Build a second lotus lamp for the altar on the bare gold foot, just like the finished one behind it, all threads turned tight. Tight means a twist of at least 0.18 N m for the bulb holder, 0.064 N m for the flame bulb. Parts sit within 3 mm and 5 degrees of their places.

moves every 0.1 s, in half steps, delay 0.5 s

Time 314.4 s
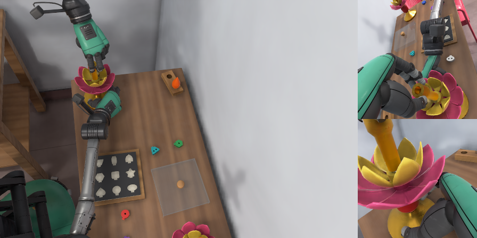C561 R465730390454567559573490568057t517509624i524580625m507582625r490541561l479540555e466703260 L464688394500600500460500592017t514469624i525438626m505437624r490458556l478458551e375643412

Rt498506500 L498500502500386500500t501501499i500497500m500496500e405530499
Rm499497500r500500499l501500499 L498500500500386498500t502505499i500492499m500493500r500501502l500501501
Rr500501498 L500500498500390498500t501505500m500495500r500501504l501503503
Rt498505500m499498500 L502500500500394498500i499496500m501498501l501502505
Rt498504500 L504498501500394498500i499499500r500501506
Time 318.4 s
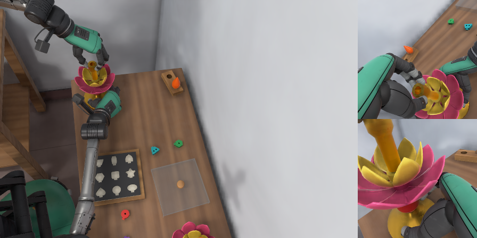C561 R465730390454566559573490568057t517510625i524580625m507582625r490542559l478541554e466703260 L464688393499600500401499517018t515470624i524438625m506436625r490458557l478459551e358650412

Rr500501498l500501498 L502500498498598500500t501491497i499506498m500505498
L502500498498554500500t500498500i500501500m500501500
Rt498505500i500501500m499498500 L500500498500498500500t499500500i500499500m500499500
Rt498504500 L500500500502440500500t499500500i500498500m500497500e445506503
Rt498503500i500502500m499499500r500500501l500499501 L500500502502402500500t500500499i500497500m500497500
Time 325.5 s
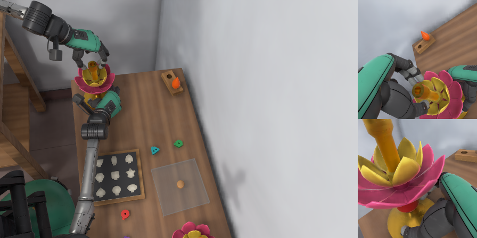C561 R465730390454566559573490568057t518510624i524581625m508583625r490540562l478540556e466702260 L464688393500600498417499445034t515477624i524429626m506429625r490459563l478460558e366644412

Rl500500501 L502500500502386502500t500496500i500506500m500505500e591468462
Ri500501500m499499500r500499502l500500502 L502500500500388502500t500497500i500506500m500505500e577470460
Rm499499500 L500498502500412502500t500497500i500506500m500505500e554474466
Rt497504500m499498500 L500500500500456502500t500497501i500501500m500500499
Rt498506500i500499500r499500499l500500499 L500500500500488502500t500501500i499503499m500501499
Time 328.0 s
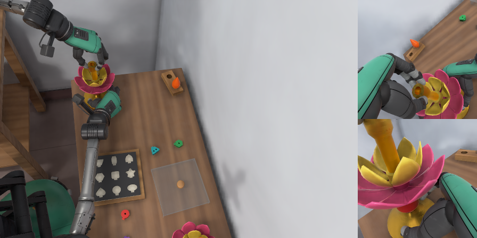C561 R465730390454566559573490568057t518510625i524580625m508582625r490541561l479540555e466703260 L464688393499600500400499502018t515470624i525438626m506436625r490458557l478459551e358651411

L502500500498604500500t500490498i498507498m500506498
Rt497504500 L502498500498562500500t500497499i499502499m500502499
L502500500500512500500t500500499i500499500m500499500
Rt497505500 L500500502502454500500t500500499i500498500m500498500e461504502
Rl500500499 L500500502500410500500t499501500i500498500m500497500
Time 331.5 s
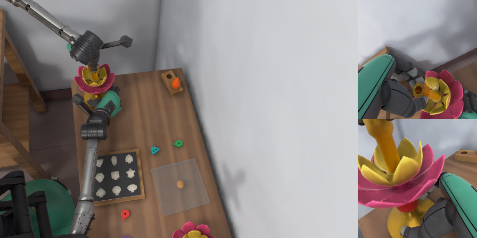C561 R465730390455566560573489568057t518510624i524581625m508583625r490541563l478540557e466703260 L464688393500600499519499402019t515470624i524436625m507436626r490460562l479460556e391627406

L500502502500612498500
Rr500500499 L500502502498610500500r499499499l500499499
L500502502498604500500
Rt497503500 L500502502498602500500
Ri500501500 L500500502498602500500r500498499
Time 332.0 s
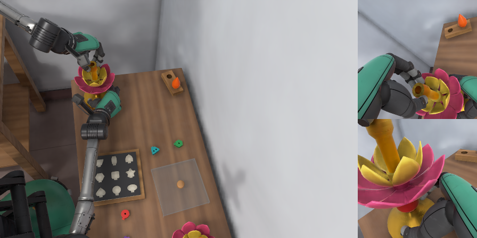C561 R465730390454566559573489568057t518510624i524581625m508583625r490541563l478540557e466703260 L463689393499600499426499432018t515469624i523436625m506436625r491459558l479460553e365644412

Rt497502500r500500501 L502500502498604500500
Rl500500501 L502502502498606500500
Rt497504500 L502500502498610500500
Rt497505500i500499500m499497500r499500499 L502500500498612500500e589464500
Rt497506500l500500499 L504500499498596500500t499491498i500504499m500506498
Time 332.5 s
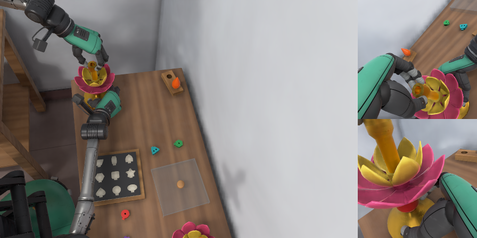C561 R465730390454566559573490568057t518510624i524580625m508583625r490541562l479540556e466703260 L463689394500600500403500522018t515469624i523436625m506436625r490458556l478459551e359650412

Rr500501498l500500498 L502500498500552500500t500498500i500501500m500501500
Ri500499500r500501498 L500500498500498500500t500501500i500499500m500499500
Rt497505500 L500500500502438500500i500498500m500498500
Rt497504500m499498501 L500502502502400502500t500500499i500497500m500497500
Rt497503500i500501500 L500500502500388500500t500501499i500496500m500497500
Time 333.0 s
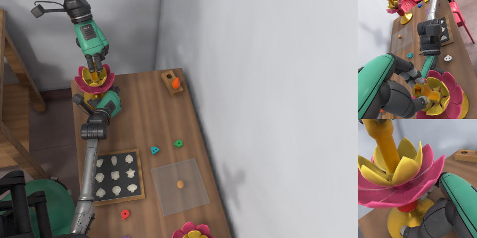C561 R465730390454566559573490568057t518510624i524581625m508582624r490541562l479540557e466703260 L464689394501600499464501593018t514470624i523437625m506436625r490457556l478458551e377642412

Rr500500501 L500500500500388498500t501505500i500494500m500495500r500502502l500501502
Rt497502500l501500501 L502500500500392498500t501505500i500496500r500501504l501503503
Rr500499502 L502498500500394498500r500502507l500502505
Rt497503500l500500501 L502498500500394498500l500501503
Rt497504500 L502498500502394498500i500499500m501499500r500500504l500500502
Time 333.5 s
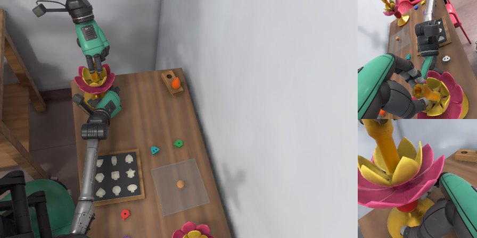C561 R465730390454566559573490568056t518510625i524580625m508583625r490542560l478540555e466703260 L463689394499600500434500575023t514473624i524434625m506434625r490457556l478458551e366647412

Rt497505500i500499500m498498500r500500499e498502502 L504500501502392498500i500499501r500500502l501500502e536466504
Rl500500499 L504500501502388498500r500500502
Rr500501498 L504496503502384500500
L504500503502382500500r500500502l500500502e605426491
L504500503502380500500r500501501
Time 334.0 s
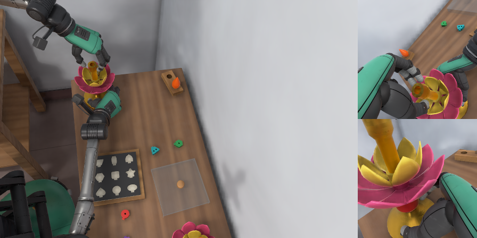C561 R465730390455566560573489567057t518510625i524581625m508582625r490541562l479540556e465703260 L463689394499600499401499487033t515477624i524430625m506429625r490459563l478461556e358650412

Rt497504499l501500500 L502498502504380501500
Ri500501500r500500501 L502498500502380502500t500496501i500506500m500505500e611462465
Rt497503500m499498500 L502500500502380502500e598462459
Rt497503500l500500501 L502500502502380502500t500496500i500507499m500505500e582460455
Rt497502500r500500501 L502500502502380502500t500494500i500507500m500505500e568468456
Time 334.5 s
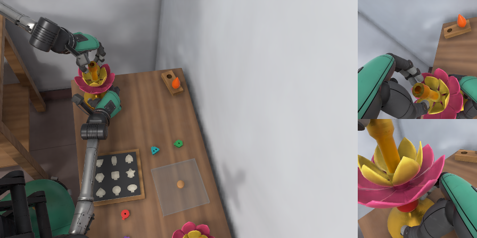C561 R465730390455566560573489568056t518510625i524580625m507583625r490541560l478540555e466703260 L464689393500600498460498408034t515478624i524429626m507429625r490459566l479461559e380635410

Rl500500501 L502498502502402502500i500501500m500505500e546482469
Rt497503500r500499501 L502498502500448500500t500500499m500505500
L500500502t501496499i499504499m499502499
Rt497504500 Lt502490497i499508498m499505497r500499498l500500499
Rr500500499 Lt502483495i499510497m499507496r500500497l501500497
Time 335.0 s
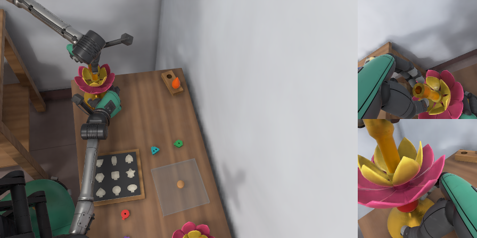C561 R465730390455566560573489568057t518510625i524581625m507583625r490541561l479540556e465703260 L464689393500600499563499422024t515474625i524435625m507434625r490460566l479461559e404625400

R502514500t497504500i500499500l501500499 L502500500500520502500t501487497i499507498m500505498r500500497
R500518500 L502500498500562500500r500500497l501499497e479488505
R500520500 L502500498500596500500t500487497m500505498r500500497l501499497
L500500498500610500500t500486496i499509497m500507497r500500497e440492523
L500500500500612500500t500485496i498510497m500508497r500500497l500500498
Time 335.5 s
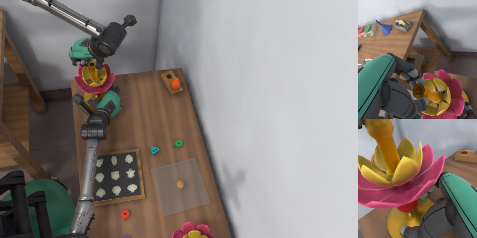C561 R465730390455566559573489568057t518510625i524581625m508583625r490541562l478540556e466703260 L464689393501600499585499448020t515472624i524437626m506437625r490460565l478461559e406625399

Ri500501500 L500500500500612500500t500484495r500499497l500500498
Rt496503500 L500500500500614500500i498511497m499509497l500500498
L500500500498614500500l500499498e394580543
Rt496504500 L498500500498612500500r499499498
Rt496505500i500499500m498497501 L498500502500612498500
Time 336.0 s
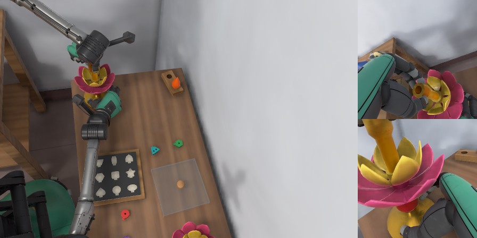C561 R465730390454566560573489568057t519510625i524580625m508583625r490541561l479540555e466703260 L464689393500600499533499405019t516470624i524437626m506436625r490460560l479460554e394623403

Rt496507500r500501499l500500499 L498500500500612498500
Ri500498500m498497500r500501498l500501498 L498500500498610498500t501485495m500509496r500498499l500499499
Ri500499500 L500502502498608500500
Rt496506499 L500500502498604500500
Rt496504500i500501500m498498501 L500500502498604500500
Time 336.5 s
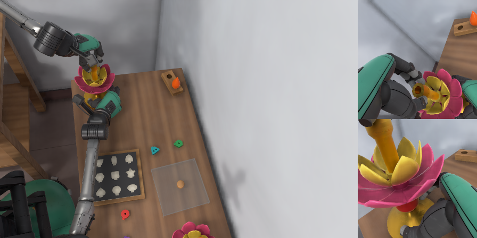C561 R465730390454566560573489568057t519510625i524581625m508582624r490541561l479540555e466703260 L464689393499600499437499423018t515470624i524437626m506436626r490459557l479459551e368641412

Rr499500501l500499501 L500500502498604498500
Rt496503500i500502500m498499501l500499502 L500500502498606498500
Rt496502500r500499502 L502500502498608500500
Rt496504499m498498500 L502498500498604500500e577462502
Rt496506499i500499500r500500501 L502498498498568500500
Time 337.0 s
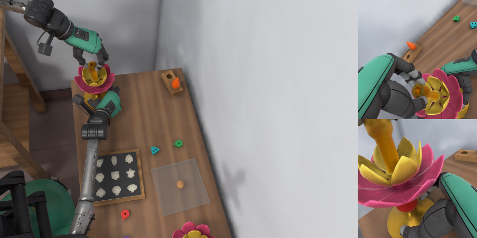C561 R465730390454566560573489568056t519510625i524579625m508583624r490541559l479541554e466703260 L463689393499600500400499509018t514470624i524438626m506436625r490457556l478458550e358650412

Rt497508500i500498500m498497500r500501499l500500499 L502498500498526500500t501487497i499507498m500506498
Rt496507500r500501498l500501498 Lt499495499i500502499m500501499
Rt496506500m498498501 Lt499500500i500499500m500499500
Rt496504500i500501500l501500500 Lt499500500i500498500m500498500
Rt496503500m498498501r500500501 Lt500501499i500497500m500497500
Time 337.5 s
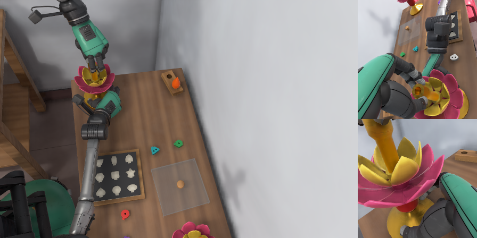C561 R465730390454566560573489568058t519509624i524581625m508582624r490541561l478540555e465703260 L464689394501600500447500585018t515471624i524439626m506437625r490457556l478458550e372644413

Rt496502500i500502500l501499502 Lt500501499i500497500m500497500
Rm498499501r500499502 Lt500504499i500493500m500494500r500501501l500501501
Rr500499502l500500502 Lt500507500i500492500m500494500r500501502l501503503
Rt496504500m498498500 Lt500505501r500502506l500501504
Rt496505500i500499500 Lt500501501r500501504l500501503
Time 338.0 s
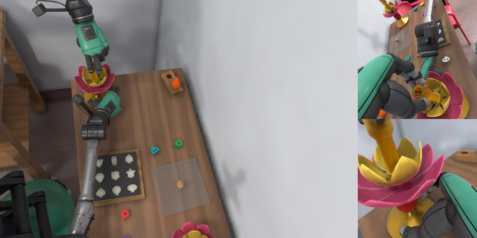C561 R465730390455566560573489568057t519510624i524580625m508583625r490542560l479540554e465703260 L464689393500600499451501587022t515474625i524437626m506436625r490457556l478458550e372643413

Rt496506500m498497500r500501499l500500499 L502502502498498500500m501499500r500501507l500501506
Ri500498500r500501498l500500498 L501502504489486504500r500501505l501501504
L501502506479470507500r500501504l501500504
Rr500500498l500501498 L502504511464452510500
Rt496504500i500501500m498497501 L500504510455440513500r500500501
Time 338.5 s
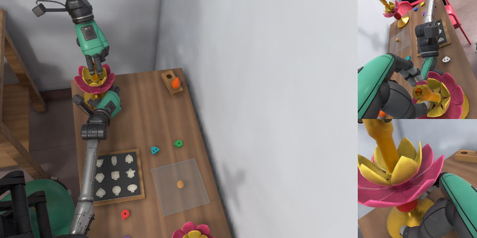C561 R465730390455566560573489568057t519510625i524581625m508582625r490540562l479540557e465703260 L464688393501600500451501587037t514480624i524428626m506429625r490459560l478460554e372643413

Rt496503500m498498501l501500500 L500506512451434514500
Rr500500501l501499501 L498506510449432514500
Rt496502500i500501500r500500502l500499502 L498508510449432514500
Rt496503500 L496508510449432514500
Rt496504500l500500501 L494508509449432514500
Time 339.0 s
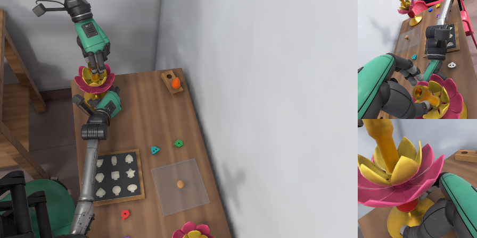C561 R465730390454566560573489568056t519510625i524579625m508583624r490541560l478540554e465703260 L464689394498598480430513570036t515479625i524428626m507428625r490460566l479461559e367648413

Rt496506499i500499500m498497500l501500500 L495508507449432514500
Rt496507499i500498500r499500499l501501499 L495508505451434512500e438536472
Rr499501498l500501498 L495506505455440513500e444530473
Rt496505500 L497504504464454510500
Rt496504500i500501500m498498500r500500499 L500504502477468506500
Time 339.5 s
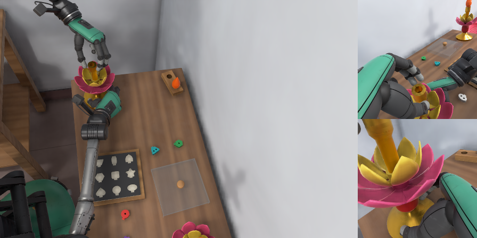C561 R465730390455566560573489568057t519510625i524581625m508582625r490541561l478540556e465703260 L463690394512579440402520507036t515479625i524428626m507428625r490460566l479461559e351657410

Rt496503500r500499501l501499501 L500504502487484504500
Rt496502500i500502500m498498501 L500502502496494501500
Rr500500502l501499502 L502502502
Rm498499501r500500502
Rr500500502l500500502
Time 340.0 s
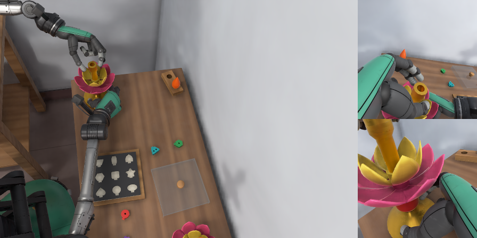C561 R465730390455566560573489568056t519510624i524579625m508583624r490542560l478541554e465703260 L463690395541555427412502453036t515479625i524428626m507428625r490460566l479461559e338662404

Rt496503500m498499501
Rt496504500m498498500 L502502502
Rr500500499l500500499
Ri500499500 L501502504
hold
Rt496505500r500500499l501500499 L502502502
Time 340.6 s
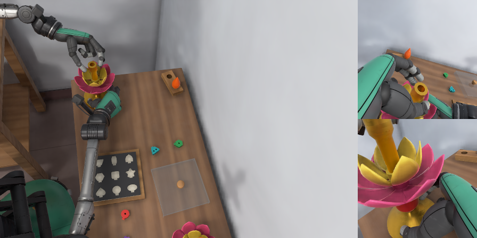C561 R465730390455566560573489568057t519510624i524581625m508583624r490541563l479540557e465703260 L463690395544553427414500448036t515479625i524428626m507428625r490460566l479461559e338662403

hold
Rt496504500 L502502502
L501504504
Rt496503500i500501500 L501504506t500494500i500506500m500504501
Rm498498501
Lt500494500i500506500m500505500
Rt496504500 Lt500494500i500506500m500506500
Rt496505500i500499500m498497501 Lt500499500i500506500m500506500
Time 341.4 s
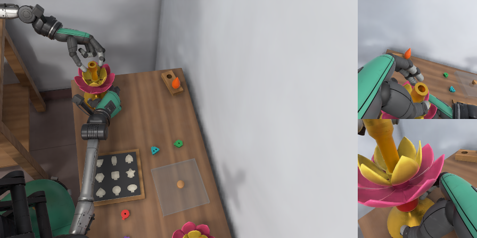C561 R465730390454566560573489568057t519510624i524580625m508583624r490541561l479540556e465703260 L463691395544553427414500448036t515479625i524428626m507428625r490460566l479461559e338662403

Li499501500m500503500
Rr500501499l500501499 Lt501486496i498506498m499506497r500500499l500500499
Lt503472490i498512495m499511494r500500497l500500497
Rt496504500m498498500r500500499 Lt504464485i498517494m499515493
Lr500500497
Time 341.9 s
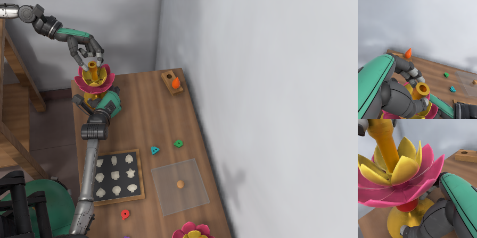C561 R465730390455566560573489568057t519510625i524581625m508583625r490541561l479540556e465703260 L463691396544553427414500448023t515474625i524436626m507435626r490460566l479461559e338662403

Rt496503500i500501500r500500501l500499501 L501502504500510502500m499516493r500500497l501499498
L505502507500530502500i497516494l501499498
Rr500500501 L507502507500546500500r500500497l501499498
Rt496504500i500499500 L509502508500550500500r500500497l500500498
Rt496506500m498497501r500500499 L509502508500550500500
Rt496507499i500498500m498496500r500500498l501501499 L509502508498552500500m500515494r500499497l500500498
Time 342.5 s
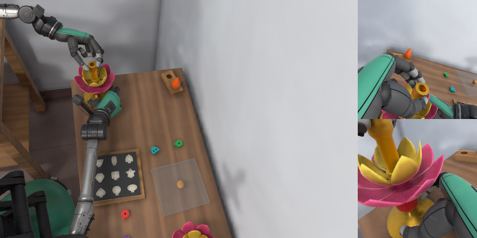C561 R465730390455566560573489568057t519510625i524580625m508583625r490541560l479541555e465703260 L463691395543553427414500449019t515470624i524437625m506435625r490460562l479461556e339662404

Rr500501498l501501498 L509502506498552500500e594470519
Rt496505499m498497500 L510500504500552500500e595486513
Rt496504500i500501500e498498500 L508500501500540500500t502466485m500514494r499499499l500499499e574498508
Rt496503500m498498501r500499501l500500501
Rt496503500i500502500 L500500500500506500500t501469488i498515495m500511496r499499499
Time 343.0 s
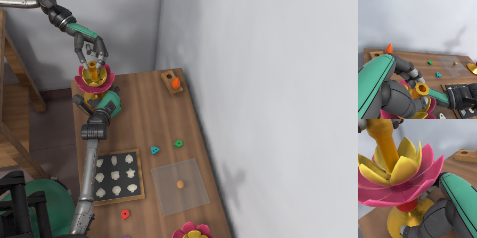C561 R465730390455566560573489568056t519510625i524580625m508583625r490541561l478540556e465703260 L463691395511553416401500487019t515471624i524437625m505436625r490460559l479460553e357655411

Rt496503500r500499502l500499502 Lt501467485i498516494m500512495r500498499l500499499
Rt496502500m498499501r500500502l500499502 Lm500513495
Ri500501500r500500502 L502500498500514502500
Rt496503500 L507500497500536502500e569508499
Rt496505500i500499500m498498501 L509500497498540500500
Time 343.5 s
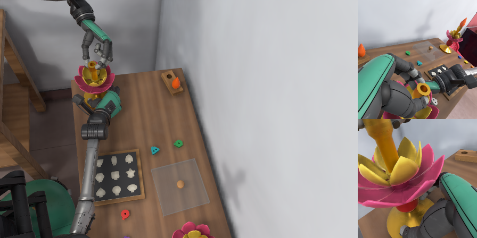C561 R465730390455566560573489568057t519509624i524580625m508582624r490541560l479541554e465703260 L464691396485553417402501518018t516471624i523437625m506437624r490458556l478459551e371653413

Rt496506500i500498500r500500499l501500499
Rt496507500m498497501r499501498l501501498 L500500498500508500500
Rr499500497
Rt496506500m498498501r500501498l500501498
Rt496504500i500501500m498499501r500500499 L502500498500514500500
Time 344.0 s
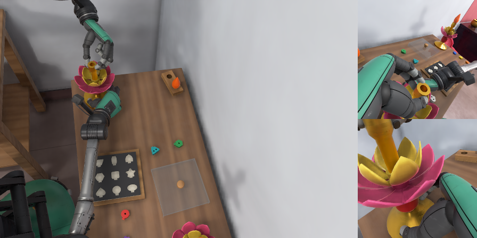C561 R465730390455566560573489567058t519509624i524581625m508582624r490541562l478539557e466704260 L464691396472553420406500533018t515470624i524437625m506437624r490457556l478458551e382654413

Rt496503500r500500501l500500501 L505500497500536500500e567512487
Ri500502500r500499502l500499502 L507500495500540500500t500467486m500512495
Ri500501500 L505500497498524502500
Rt496505500i500499500m498498501 L500500498
Rt496509499i500497500m498497500l501500500
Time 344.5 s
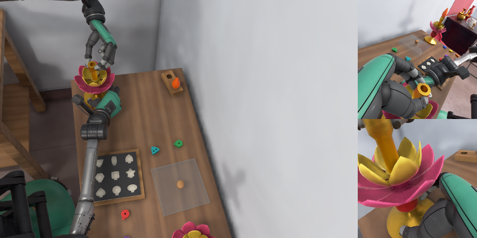C561 R465730390455566560573489567057t520509625i524580625m508582625r490542560l479541554e466704260 L465691396467553422408500539018t516471624i524437625m506437624r490457556l478458551e385654413

Rr500501499l501500499
L500500498500514500500e523512494
Rr500501498l500501498 L503500496500536500500
Rt496507500i500501500m498497501r500501498 L505500495500542500500
Rt495505500
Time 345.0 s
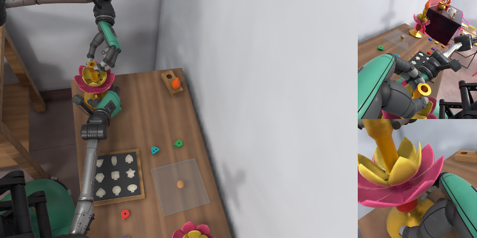C561 R465730390455566560573489567057t520509625i524580625m508582624r490541562l478540556e465703260 L465691395452553430417500556018t516471624i524437625m506438624r490457556l478458551e395656410

Rt495504500i500502500m498498501 Lt499466485m500510496
Rt495503500i500502500m498499501r500499501l500499501 L498500500500504500500
Rr500499502l500499502
Rt495502500r500499503
Rt495504500l501500502 Lt498482495i499508498m500505499
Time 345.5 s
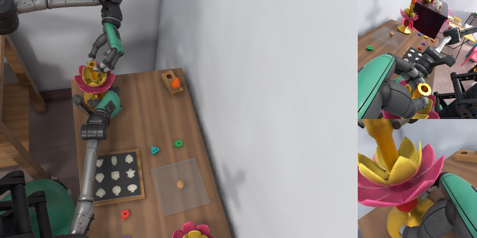C561 R465730390455566560573489567056t520509624i524579625m508582624r490542559l478541554e465703260 L465691395439553441430500572018t516472625i524438625m506438624r490457556l478458551e406658406

Rt495506500i500499500m498498501l501500501 Lt500499500i500500501m500501500
Rt496507500r500500499l500500499 Lt500501500i500499500m500499500
Rt496508500i500498500m498497501r500500497l500501498 Lt500501500i500499500m500498500
Lt500501499i500498499m500497500
Rt495506499r500501498l500501498 Lt500502499i500497499m500497500
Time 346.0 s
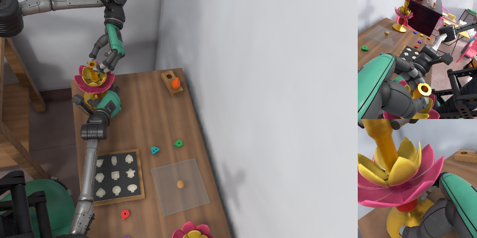C561 R465730390455566560573489567057t520509625i524581625m508582624r490541562l478540556e465703260 L465691395439553441431500572019t516472625i524438625m506438624r490457556l478458551e406658406

Rt495504499i500501500m498498500l500500499 Lt500506499i500492500m500492501r500502504l500502503
Rt495503500i500502500r500500501l500500501 Lt500504500i500494501
Rm498499501l501499502 Lt499502500i500497501m500496501r500502507l501502506
Rt495502500r500499502 Lr500500504l501500504
Rt495503500r500500502l500499502 L502488502r500500504l501500502
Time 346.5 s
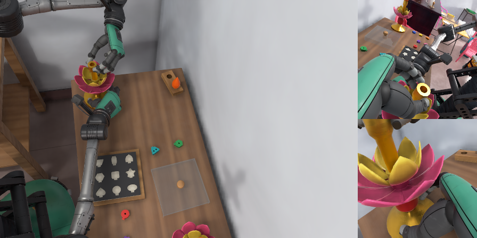C561 R465730390455566560573489567056t520510625i524579625m508582625r490541559l478541554e465703260 L465691394438553442432500573025t516475624i524435625m506435624r490457556l478458551e406658406

Rt496506500i500499500m498497501l500500501 L502464502t500499500l500500502
Rr499500499l500501499 L517450507506492499500t500503500i500496500m500496500r500500502
Rt496507499i500498500r499501498 L547454512519476497500r500500502
Ri500499500r500500497l500501498 L576470516531462497500m500497500l500500501
Rt496506499r500501498 L592486521539454496500r500501501
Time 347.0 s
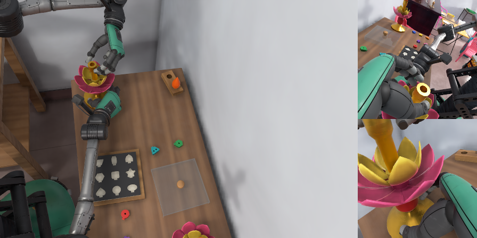C561 R465730390455566560573489567057t520510625i524581625m508582624r491541561l479540556e465703260 L465690395438553442432500573034t515479624i524429625m506429625r490459563l479460557e406658406

Rt495504500i500501500m498498501r500500499 L600494522541452495500r500501501
Rt495503500r500500501l501499500 L602496521544450493500l501500501
Rt495502500i500502500r500499502l501499501 L602500519544448493500e510464491
Rm498499501r500499502l501499502 L602504519544448493500e514460486
Rt495502500r500500502 L600514518546448493500l500501500
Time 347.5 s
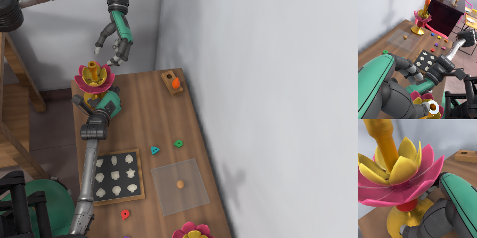C561 R465730390455566560573488567056t520510624i524579625m508582625r490542559l478541554e465703260 L479680398453566441416489554041t515481624i524425625m506425625r490459565l478460559e408651405

Rr500500502l500500502 L599528516546448493500
Rr500500502 L591548515546448493500
Rt496504500i500499500r500500501 L583564512544450493500
Rm498498501r500500499l500500499 L573576510542454493500
Rt496505500m498498500 L565584509540456492500
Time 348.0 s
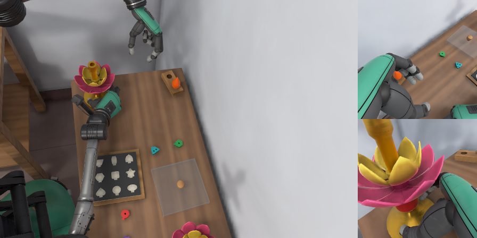C561 R465730390455566560573488567057t520510625i524581625m508582625r490541561l479540556e465703260 L506681403481588456402481505041t515481624i524425625m506425625r490460566l479461559e413642401

Rr500500498 L556576507534462493500
Rt496504500 L542560505525472496500
L524538504515484496500
Rt495503500m498498501 L510520504
hold
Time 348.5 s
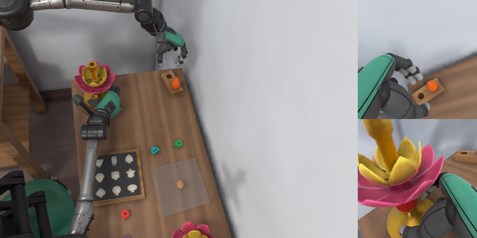C561 R465730390455566560573488567056t520510625i524580625m508582625r490541562l478540556e465703260 L527697407497599488410492457041t515481624i524425625m506425625r490460566l479461559e423640393

L502502502502500500500
Rt496504500
hold
L502514502
L502536502500498500500
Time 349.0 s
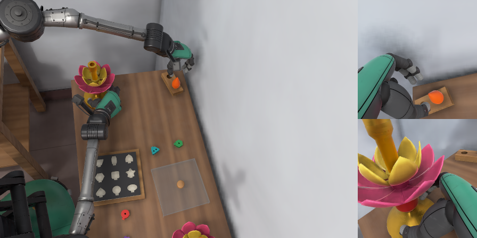C561 R465730390455566560573489568056t520510625i524580625m508582624r490541561l478540556e465703260 L533706408501600499416500445041t515481624i524425625m506425625r490460566l479461559e429643388

L501550504e504530503
L501550504e504532503
L501546504
L502540502
L500542500
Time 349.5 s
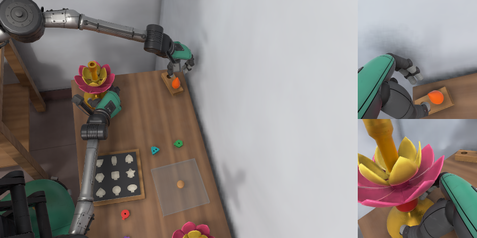C561 R465730390455566560573489567056t520510625i524580625m508582625r490541561l478540556e465703260 L533709408501600500417501445041t515481624i524425625m506425625r490460566l479461559e429644387

L502540500
L502530502
hold
L500504502
hold
